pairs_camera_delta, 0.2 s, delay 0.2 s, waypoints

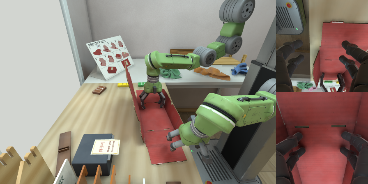R 78 70 781, 1 86 51, 99 -7 10, 80, tips 18 -48 147, 18 48 146, -18 49 146, -18 -47 146. L 174 190 526, -4 57 82, -99 7 -10, 80, tips 19 48 147, 18 -48 147, -18 -48 147, -18 48 147. Base. Camera 1258, -1 -86 -51

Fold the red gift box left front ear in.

R: position x=+3 y=+10 z=+7 rotation rx=+0.4 ry=+0.1 rz=-0.1 grip=-1 thumb thumb_x=+0 thumb_y=+0 thumb_z=+0 index index_x=+0 index_y=+0 index_z=+1 middle middle_x=+0 middle_y=-2 middle_z=+1 ring ring_x=+0 ring_y=-6 ring_z=+1 | L: position x=-16 y=-13 z=+46 rotation rx=-0.8 ry=+0.1 rz=-0.2 grip=-1 thumb thumb_x=+0 thumb_y=+0 thumb_z=+0 index index_x=+0 index_y=+0 index_z=+0 middle middle_x=+0 middle_y=+0 middle_z=+0 ring ring_x=+0 ring_y=+0 ring_z=+0 | base forward=+0 left=+0 turn_left=+0.0
